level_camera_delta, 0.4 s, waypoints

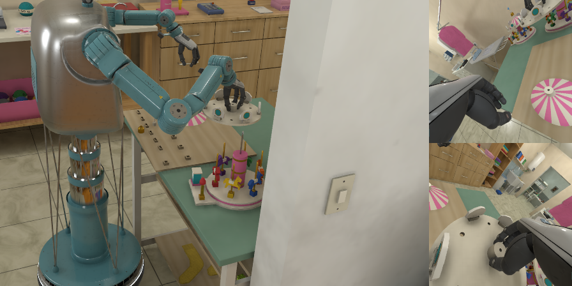R 128 848 1769, 1 100 0, 68 0 73, 24, tips 14 26 124, 25 64 126, 4 65 125. L -60 864 2223, 4 100 1, -97 3 23, 18, tips 15 -30 124, 21 -63 125, 4 -63 125. Base. Camera 1084, 4 50 87, 100 -7 0

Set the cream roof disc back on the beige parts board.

R523426364500505500485t507531488i496477491m500490496 L500500500500500500501t500500500i500500500m500500500 B500500500
